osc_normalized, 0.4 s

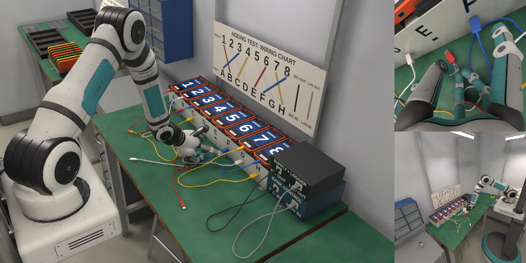R 611 276 17, 68 8 -73, -71 -19 -68, 2, tips 0 -8 143, 89 -29 145, 7 6 144, -7 6 144, -100 -32 140. Base. Camera 34 -646 861, 43 71 -57, 85 -52 -1

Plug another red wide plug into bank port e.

[-0.038, -0.017, 0.013, 0.000, 0.000, 0.000, 0.89, 0.000, -0.030, 0.024, 0.146, -0.047, -0.099, 0.016, 0.014, 0.024, -0.013, 0.020, 0.021, -0.079, -0.031, -0.069, 0.000, 0.000, 0.000]
